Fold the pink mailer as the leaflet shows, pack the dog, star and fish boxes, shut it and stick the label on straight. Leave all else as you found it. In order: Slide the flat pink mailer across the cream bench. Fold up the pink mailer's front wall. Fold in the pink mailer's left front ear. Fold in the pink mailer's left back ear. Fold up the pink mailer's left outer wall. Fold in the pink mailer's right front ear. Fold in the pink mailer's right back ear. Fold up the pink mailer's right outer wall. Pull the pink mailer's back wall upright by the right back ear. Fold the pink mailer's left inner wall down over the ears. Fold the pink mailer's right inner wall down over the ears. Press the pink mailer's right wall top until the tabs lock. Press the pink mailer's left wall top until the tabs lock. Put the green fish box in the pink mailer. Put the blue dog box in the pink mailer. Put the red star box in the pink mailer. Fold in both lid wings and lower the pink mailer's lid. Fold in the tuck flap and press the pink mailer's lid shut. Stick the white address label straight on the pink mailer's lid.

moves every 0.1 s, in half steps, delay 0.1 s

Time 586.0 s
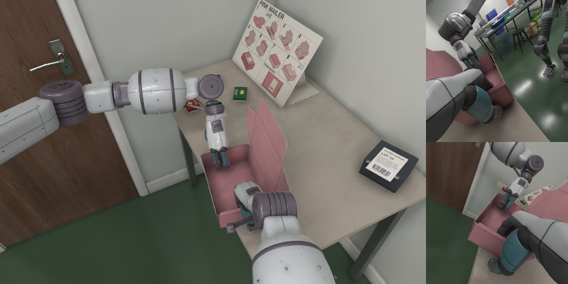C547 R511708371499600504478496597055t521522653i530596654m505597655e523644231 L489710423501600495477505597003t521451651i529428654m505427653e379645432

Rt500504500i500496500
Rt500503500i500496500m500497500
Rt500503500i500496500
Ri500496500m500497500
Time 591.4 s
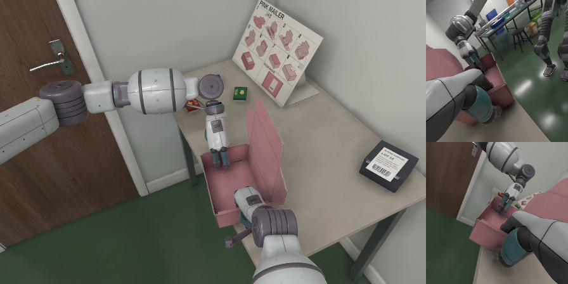C547 R509709369497599516480484597006t522549650i529575654m506576654e521647223 L489710423501600495477505597003t521451652i529429654m505427653e379645432

hold
Ri500477490m501488494
hold
R505496503 L501496504500498500500
R517486517500494500500 L506486513500492500500
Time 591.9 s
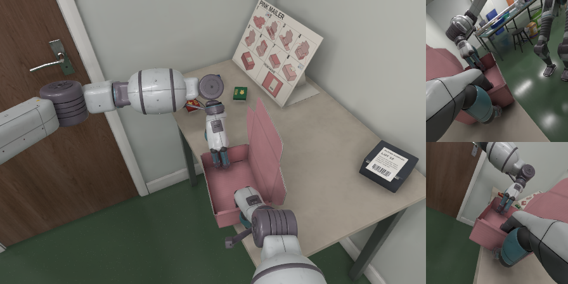C547 R509709369497599516480484597005t522550650i531575654m507576653e521647223 L489710423501600495477505597003t521451652i529429654m505427653e379645432

R532480533502488500500e508490537 L512480524500488500500
R542484548502484500500t503525489 L516486534500486500500
R547494553500484500500 L517496540500484500500
R548500555500486502500 L519500541502484498500
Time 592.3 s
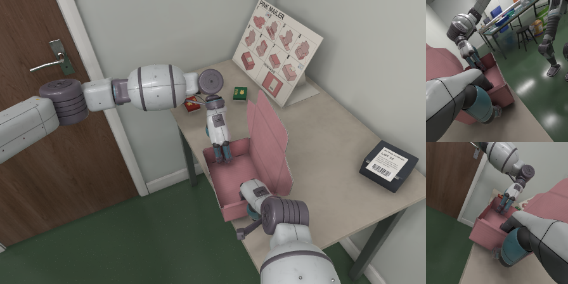C547 R515706374496599516474484595005t523550650i531575654m507576653e523646229 L491707428501600495470505595003t521451652i529429654m505427653e380644432

R547502553502486500500 L519502541502486498500e514492498
R545508549502486500500 L516510538502486500500
R535516541497488496500 L513516530500486500500
R518524525483492493500e502482562 L507524515
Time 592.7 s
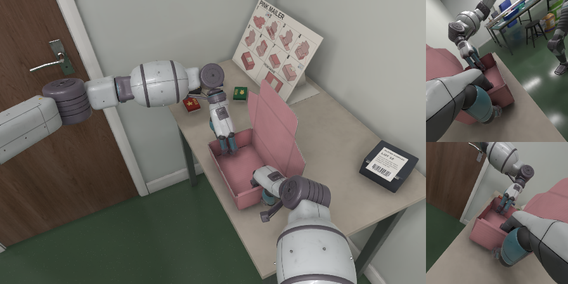C547 R525706385493599515464483592005t523550650i531575654m507576653e522649244 L495708436502600496460505592003t520451652i529429654m505427653e383643432

R504520513476498488500 L501520506
R501508504482500491500 L498510500
hold
hold
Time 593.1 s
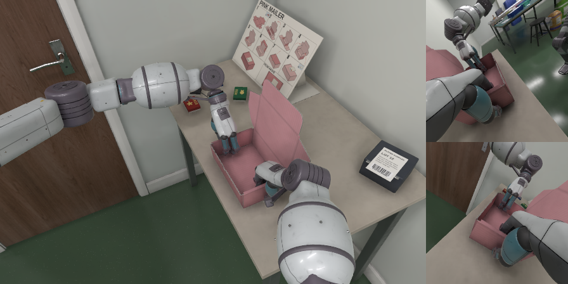C547 R527709389498600503460496592005t523549651i531574654m507575653e522645254 L496711438502600495457505590003t520451652i529429654m505427653e384644431

Rt503523490i498481492m500491496 Lt504474489i500518493m501510496
Rt501511496i499491497m500496498 Lt502488496i501508497m501505498
Rt500499500i501500500m501500500 Lt500501500i500499500m500500499
Ri501500500m500501500 Lm500499500
Rt500499500i501500500
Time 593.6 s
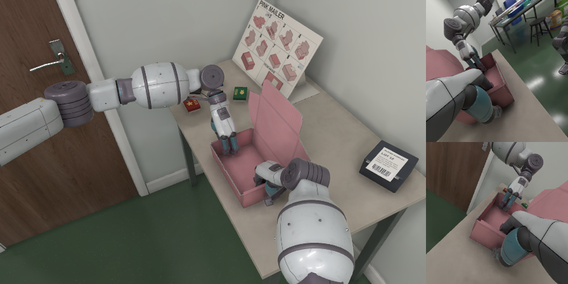C547 R527709389498600503460497592007t523548651i531575654m507576653e523645255 L496711438502600495457505590005t521452652i529428654m505426653e384644431

Ri500500499m500501500 Lt500501500i500499500m500499500
Rt500499500 Lt500501500i500497501m500498500
Lt500504500i500495501m500496500
Li499494501
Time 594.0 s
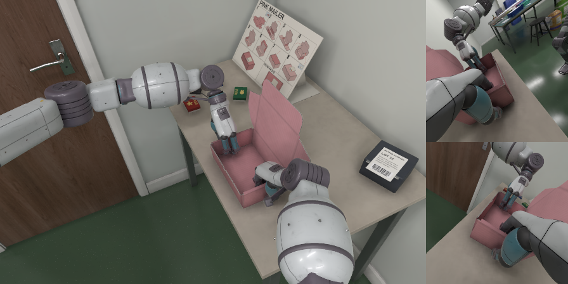C547 R527710389498600503460497592010t523547651i531577654m507578653e522645254 L496711438502600495457505590008t520454652i529427653m505425653e383644431

Ri499499500 Li499494501m500499500
R500502500t500499500i499500500m499501499 Lt500501500i499494501m500501500
R500500502t500492501i499505501m499506500 L502504498502502500500t501506500i500490501m500497500
R499498504t499487502i499510501m499510501 L504498497504506501500t501511501i501484501m501492501
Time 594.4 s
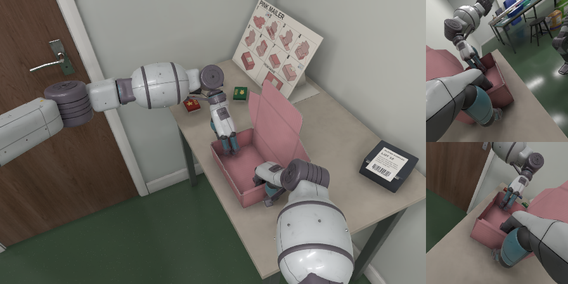C547 R527710388498600503460497592011t523546651i531577654m507578653e522645254 L496711438502600495457505590014t520457652i528424653m505422653e383644431

R499492504502500500500t499487502i499510501m499508501 L503492495502508502500i502483501m501491501
R500488502i500505500m500503501 L501488496t500507501m501493501
R502490500t500495501i500499500 L500490498i501502500m501496500
Ri500498500 Li500507500
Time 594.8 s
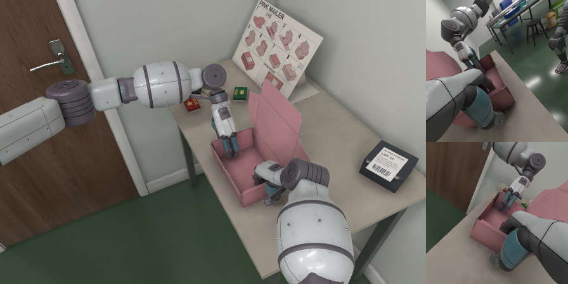C547 R527709389499600503460496592033t521533653i530587655m506587654e523645254 L496709437502600496460504592038t521468653i530407654m506413654e385643431

Rm500499500
Lt501501500i500504500m500501500
Li500503500m500502500
Li500503500m499503500
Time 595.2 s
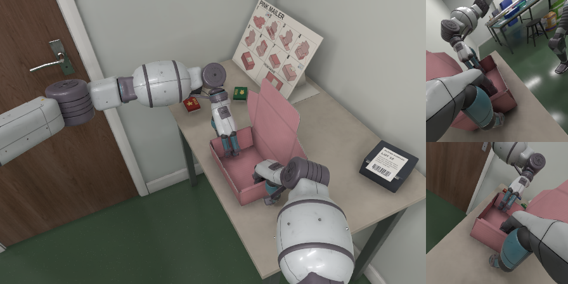C547 R527708389499600503460496592035t522531653i530586655m506586654e523645254 L496709437502600496460504592037t521469653i530413655m506411654e385643431

hold
Rt500503500m499500500 L505500503t500499500i500501500
R500500500502500502500t500506499i500496499m500499500 L520498511t500497500i500499500m500504500
R500500498505500503500t501514497i500491498m500496499 L535494516t500494499i500505499m500502500
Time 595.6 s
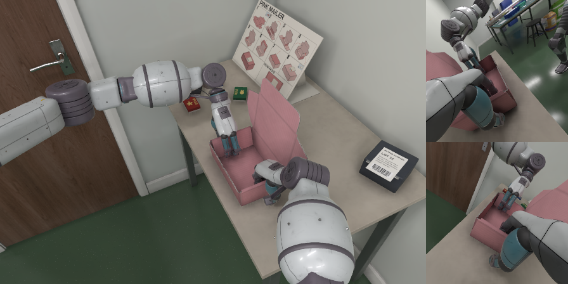C547 R527708389499600503460496592035t522531653i530586655m506586654e523645254 L496709438502600496460504592036t521470653i530414655m505413654e385643431

R502502498505500503500t502524493i500483496m500492498 L544494519t501483496i500513497m501505498
R502502498506500501500t502523492i500484495m500492497 L546494519t502480494i500515496m501506497e566482471
R500500498506500501500t502522491i499483494m500492497 L544492519t503473490i499518494m501510496e567478467
R498496498507500503500t502520492i499486495m500494498 L537490516t503475490i499516494m500508497
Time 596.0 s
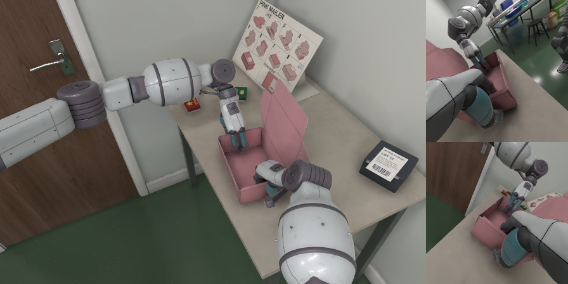C547 R527708389497600507461493592009t523548649i530575652m506579652e522646252 L505708441501600496460504592017t522458651i530423653m506418653e397641425

R498494500505500503500t502519492 L523490506t502480492
R496496503505500503500t502523491i500482494m500494499 L510492498t503479492i500514495m500507498
Rt502524490i500481493 Li500515495m500509498
Ri500480493m501495499 Lt503478491m500510498
